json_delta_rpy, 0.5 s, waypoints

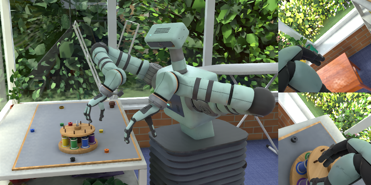R 491 -39 152, 0 0 -100, 100 -8 0, 32, tips 12 17 105, 20 61 106, 6 62 106. L 452 360 212, 0 0 -100, -100 0 0, 81, tips 13 10 103, 18 -89 104, 3 -90 105. Base. Camera 871 1299 634, -39 -89 -25, -92 40 0

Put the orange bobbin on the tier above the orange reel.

{"right": {"position": {"x": -32.6, "y": 46.7, "z": -98.7}, "rotation": {"roll": 0.3, "pitch": 0.0, "yaw": 4.4}, "grip": 0.40, "thumb": {"thumb_x": 0.3, "thumb_y": -0.3, "thumb_z": 0.0}, "index": {"index_x": -0.2, "index_y": -0.3, "index_z": 0.0}, "middle": {"middle_x": 0.0, "middle_y": 0.1, "middle_z": 0.0}}, "left": {"position": {"x": 0.0, "y": -0.3, "z": 0.1}, "rotation": {"roll": 0.1, "pitch": 0.0, "yaw": 0.0}}, "base": {"forward": -0.1, "left": 0.0, "turn_left": 0.0}}
